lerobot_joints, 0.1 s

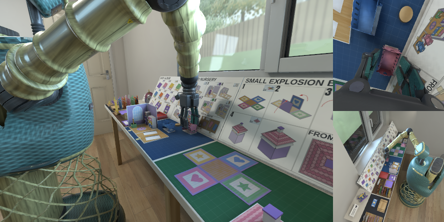R joints 118 33 56 113 -74 -65 -39, 665 -77 49, 0 1 -100, 95 32 0, 54. Torso joints 440. Camera 414 -787 304, 18 95 -24, 98 -20 -5
{"j1.pos": 117.9, "j2.pos": 33.2, "j3.pos": 56.2, "j4.pos": 113.2, "j5.pos": -73.9, "j6.pos": -65.5, "j7.pos": -39.3, "grip.pos": 48, "t1.pos": 439.9}

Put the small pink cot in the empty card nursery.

{"j1.pos": 117.8, "j2.pos": 33.2, "j3.pos": 56.1, "j4.pos": 113.2, "j5.pos": -74.0, "j6.pos": -65.3, "j7.pos": -39.3, "grip.pos": 48, "t1.pos": 439.9}
